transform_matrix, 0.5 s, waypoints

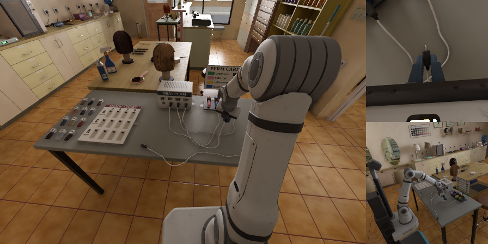R 570 -117 78, 26 -21 -94, -61 -80 1, 13. Base. Camera 6 148 609, 72 -2 -69, -3 -100 0
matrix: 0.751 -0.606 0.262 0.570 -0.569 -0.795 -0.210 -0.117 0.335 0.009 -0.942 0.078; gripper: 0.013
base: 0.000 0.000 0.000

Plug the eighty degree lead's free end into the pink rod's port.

matrix: 0.919 -0.194 0.345 0.665 -0.178 -0.981 -0.076 -0.048 0.353 0.009 -0.936 0.065; gripper: 0.000
